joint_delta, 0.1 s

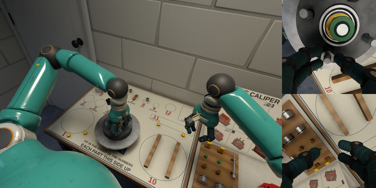R joints 106 86 -46 116 111 -109 5, 423 -267 211, 0 0 -100, 55 84 0, 28, tips 0 -23 145, 12 22 146, -12 22 146. L joints 132 52 -80 123 -71 83 73, 360 32 133, 0 1 -100, 90 -44 0, 16, tips 0 16 146, 12 -18 147, -12 -17 147. Torso joints 374. Base. Camera 24 -195 710, 68 28 -67, 42 -91 5

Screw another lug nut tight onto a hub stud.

R502500501500501499501501t500501500i500499499m500500500 L529508467502514475783497t500499499i500501499m500501499 T499 B500500500
